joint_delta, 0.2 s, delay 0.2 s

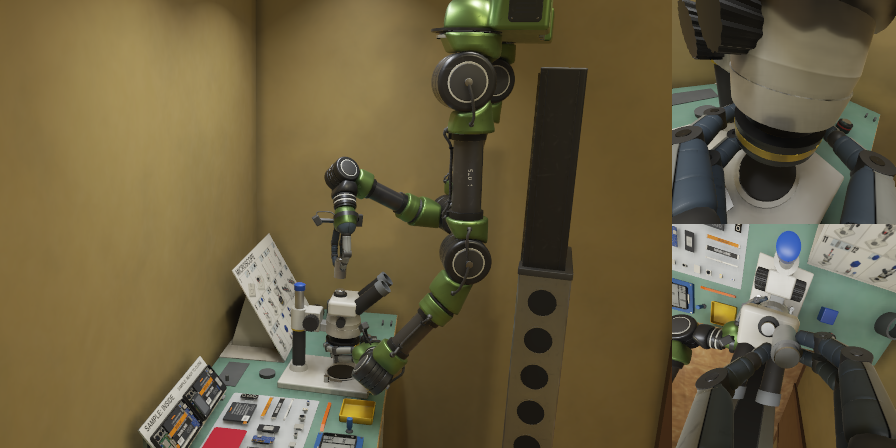R joints -33 5 112 41 -108 107, 388 54 1099, 5 1 -100, 52 -85 2, 22, tips 0 -19 144, 12 21 146, -12 19 146. L joints 18 -10 50 83 -92 -40, 364 77 884, 77 -62 -16, -61 -79 10, 71, tips 0 46 145, 12 -53 147, -12 -32 146. Torso joints 832. Base. Camera -105 1579 1591, 31 -92 -23, -95 -32 3

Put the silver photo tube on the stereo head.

R470521446511484450485t500524489i500480492m500478491 L500498505498501501485t500487499i500524499m500502500 B500500500
